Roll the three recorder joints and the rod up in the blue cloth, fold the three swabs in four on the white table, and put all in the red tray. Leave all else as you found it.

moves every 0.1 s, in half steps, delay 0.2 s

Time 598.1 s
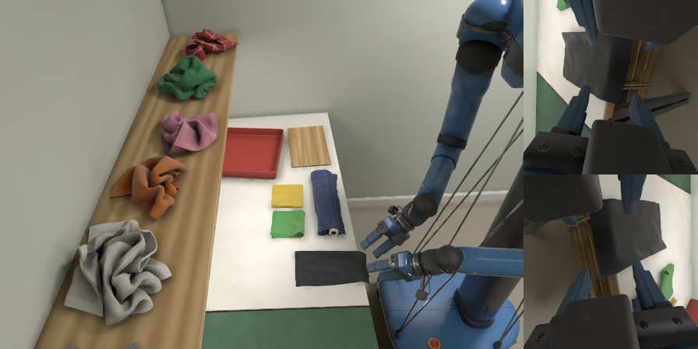C543 R564772440427564475434425499060e648724523 L565771419424561522562578501060e685713390

R490522501 L487520500
R485516500 L485514500
R479508500 L479508500
R473500500 L473500500
R473496500 L475498499
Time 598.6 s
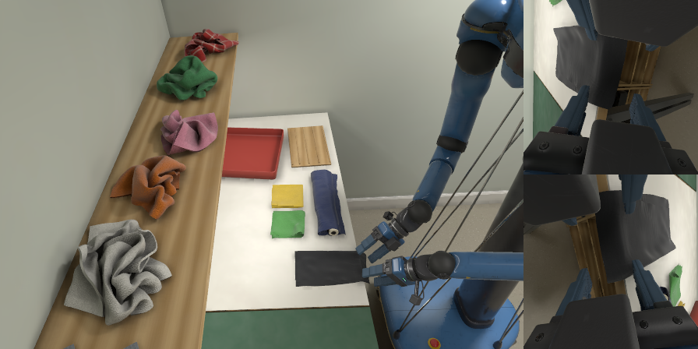C543 R561778440427564475434425499060e647724520 L562778419423560521562579501060e681716391

R477492499 L477492499
R487480500 L487480500
R496466499 L496468499
R498462501 L500464500
R501466502501500502485 L500466500501500502485
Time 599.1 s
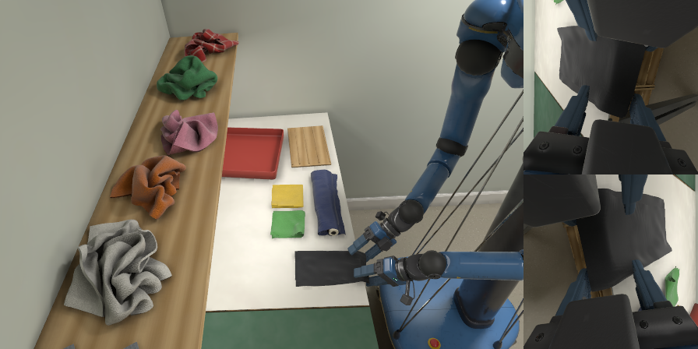C543 R555776439428564475434425499060e646725517 L555776419423560521562579501060e676718393

R504482501 L502484501
R510498499500500500470 L506500500500500500470
R513506500 L510508499
R511508501 L510508499
R506504500
